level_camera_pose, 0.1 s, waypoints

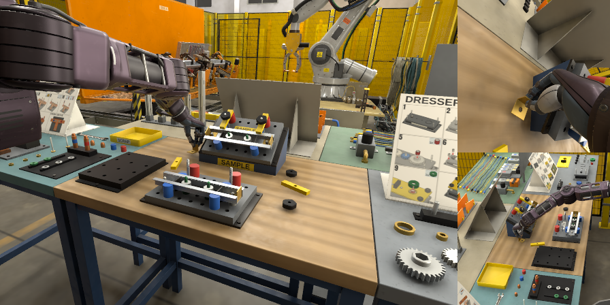R -115 323 970, 13 98 -12, 73 -1 68, 0, tips 13 32 104, 20 43 105, 5 45 105, -8 34 55, -18 33 50. Base. Camera 366, 1 34 94, 100 -2 0
R471581493513598488573499568000t500500500i500500500m500500500r500500500l500500500 B500500500

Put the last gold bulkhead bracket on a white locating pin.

R471576489513598488568500574000t502513495i498493497m500494497r500500498l500500498 B500501500
